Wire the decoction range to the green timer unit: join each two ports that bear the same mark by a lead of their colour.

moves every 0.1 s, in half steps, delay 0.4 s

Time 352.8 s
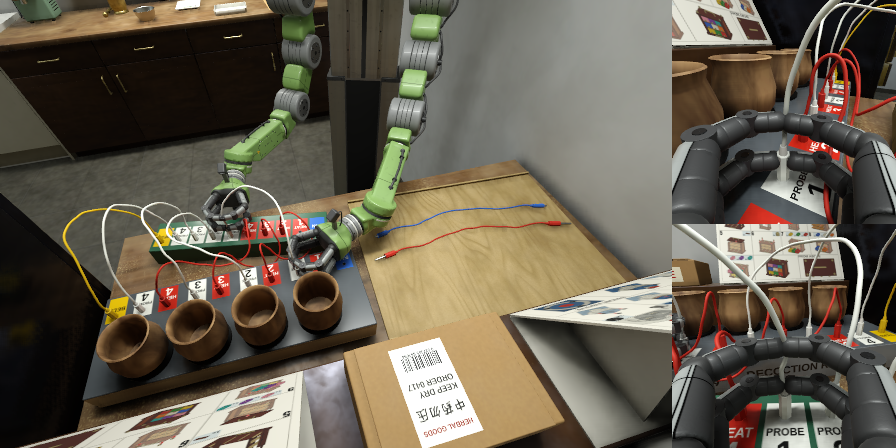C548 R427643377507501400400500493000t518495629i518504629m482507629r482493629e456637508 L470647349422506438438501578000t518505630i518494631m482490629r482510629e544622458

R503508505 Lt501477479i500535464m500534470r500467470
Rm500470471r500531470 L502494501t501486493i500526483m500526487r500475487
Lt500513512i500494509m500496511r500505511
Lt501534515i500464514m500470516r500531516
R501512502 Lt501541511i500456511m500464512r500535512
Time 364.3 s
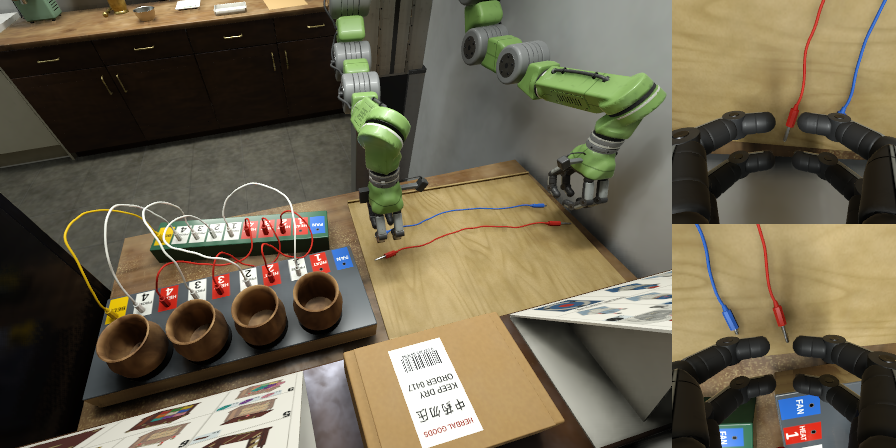C548 R522647371504600494517493402018t518482631i518516631m482516631r482484631e512599451 L638647393499600493480507598017t519517631i518484630m482484630r482516630e618594472

hold
R499498502
hold
R499496502 L499498504
hold
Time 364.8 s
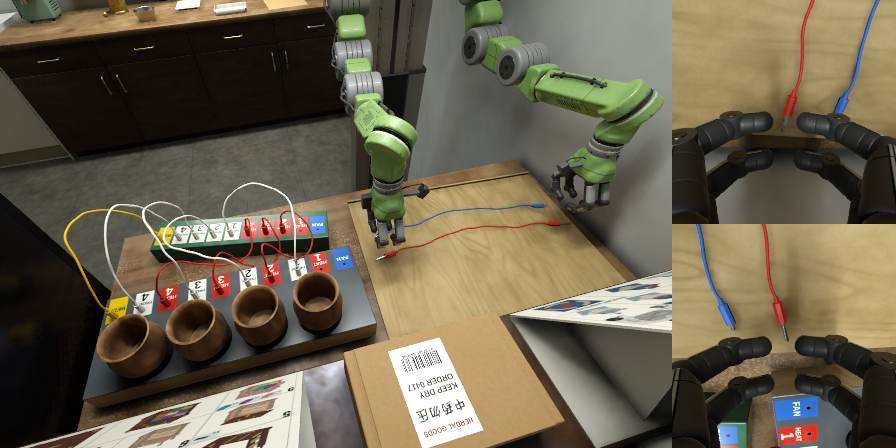C548 R522648370501600494519494402017t518483631i518517630m482516630r482483630e512599450 L640648394501600494481506598017t519517631i518483630m482484631r482517631e619595472

R501496504
hold
hold
R509510505500494500500 L495510505502506501500
R522526510502488501500 L488526505504514501500
R535544516506480502500 L479542507506522500500
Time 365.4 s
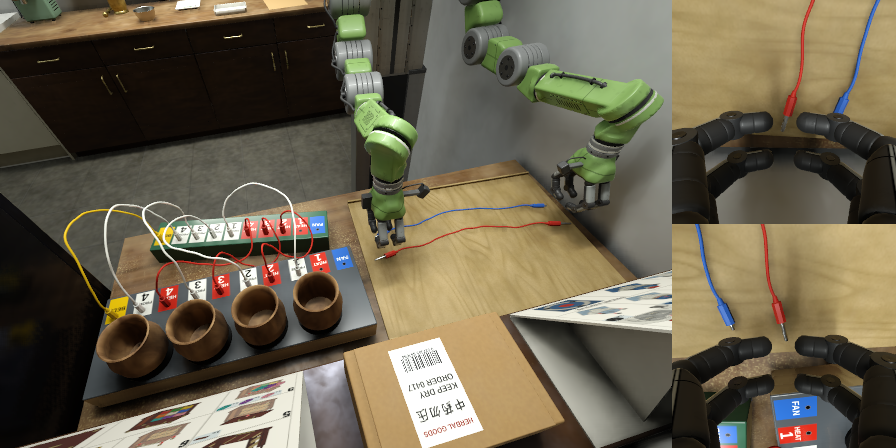C548 R522648370501600494519494402017t518483631i518517630m482516630r482483630e512599450 L640648394501600494481506598017t519517631i518483630m482484631r482517631e619595472

R545552519506474502500 L475554508506528500500
R545556519506474502500 L476558506506526502500
R537554517504478501500 L479554507504522501500
R522546510502486501500 L486546504502514501500
R509538507 L492540506
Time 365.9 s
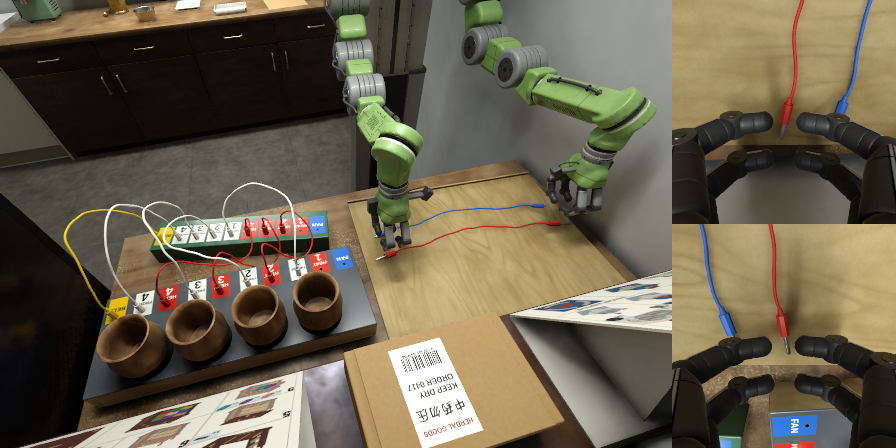C548 R527654372501600497529497404017t518483631i518517630m482516630r482483630e515602450 L637654394501600497492503600017t519517631i518483630m482484631r482517631e617598471

R501530502500498500500 L497528503500502500500
R499522502 L499522504
R499514504 L499516502
R499510504 L501510504
hold
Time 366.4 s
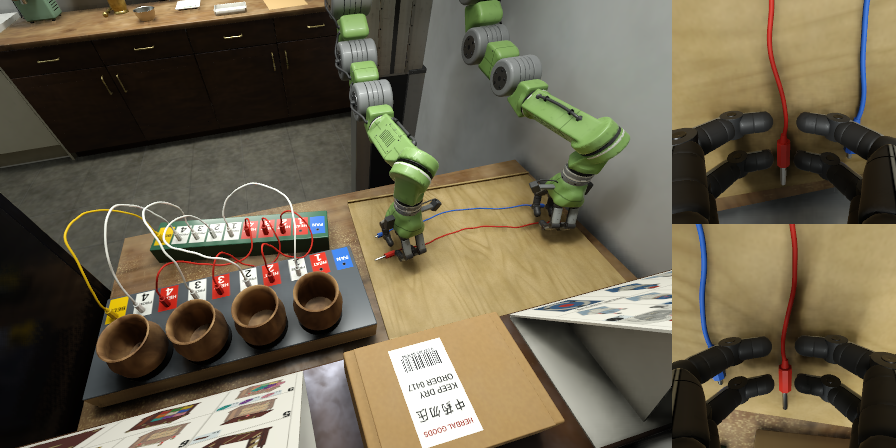C548 R534667375500600500542500409017t518483631i518517630m482516630r482483630e518605451 L633667395500600500506500600017t519517631i518483630m482484631r482517631e616602471

L499502504
hold
hold
Rt500505500i500495500m500495500r500505500 Lt500494500i500505500m500505500r500495500
hold
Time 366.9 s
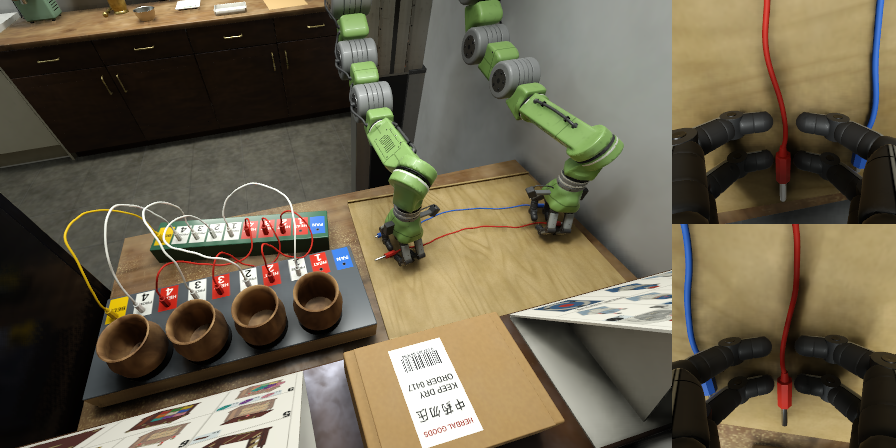C548 R534670375500600500543500410017t518483630i518517630m482516630r482483630e518606451 L633670395500600500507500600017t519517631i518483630m482483630r482517630e616603471

Ri500495500 Li500505500m500505500r500495500
Rt500503500i500495500m500500501r500500501 Lt500497500i500505500m500502500r500495500
Rt500503500i500495500 Lt500497500i500505500m500499500r500501500
Rt500503500i500495500 Lt500497500i500505500
Rt500504500i500495500m500501500 Lt500497500i500505500m500500499r500501500
Rt500504500i500495500 Lt500496500i500505500
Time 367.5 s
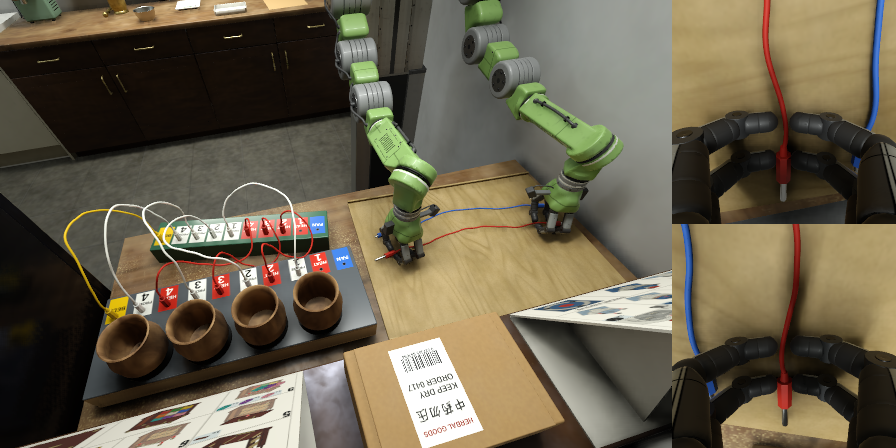C548 R534670375500600500543500409007t518488630i518512630m482513631r482487631e518606451 L633670395500600500507500600006t519511630i518488630m482487631r482513631e616603471

Rt500504500i500494500 Lt500496500i500505500
Rt500502499i500494499r500500499 Lt500498500i500506500m500500501
Rt500505496i500491494m500491496r500509495 Lt500491493i500516490m500514493r500485492
Rt500515488i500477481m500476484r500524484 Lt500481484i500528475m500527480r500472479
Rt500523479i500468467m500467471r500532472 Lt500475476i500535462m500534468r500466468
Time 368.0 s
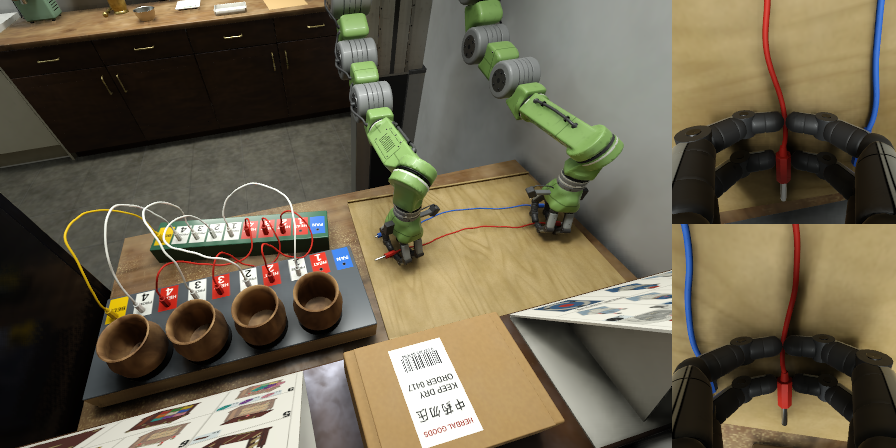C548 R534670375500600500542500409000t518492631i518508632m482514631r482486631e518606451 L633670395500600500507500600000t519508631i518492631m482486630r482514631e616603471

Rt500524478i500466465m500466469r500533469 Lt500476478i500534465m500534470r500467470
R499496504t500523480m500467471r500533471 L499494504t499478481i500532469m500533472r500468473
R499488504t501521482i500468469r500533473 L499488504t499479483
R499476504 L499476502
R499462502 L499462502t501479482
